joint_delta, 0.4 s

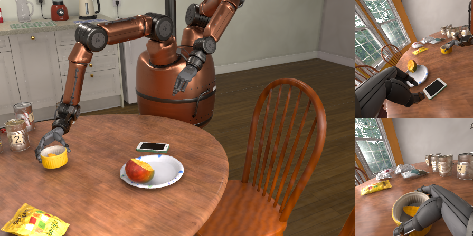R joints 101 64 -4 82 -41 -59 89, 20 -763 52, 79 -38 -49, -44 -90 -1, 81, tips 12 -9 103, 17 91 102, 3 89 105, -10 87 102. L joints -31 71 27 96 102 -2 -126, 253 -354 202, -36 -22 -91, -36 93 -9, 10, tips 12 -23 105, 13 -55 105, 5 -36 62, -8 -34 55. Torso joints 180. Camera 1051 -1456 665, -54 75 -39, 82 58 -2

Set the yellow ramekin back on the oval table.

R502531502449505520514491t499510502i499491503m501491500r501493502 L500500500500500501500499t500500500i500500500m500500499r500500501
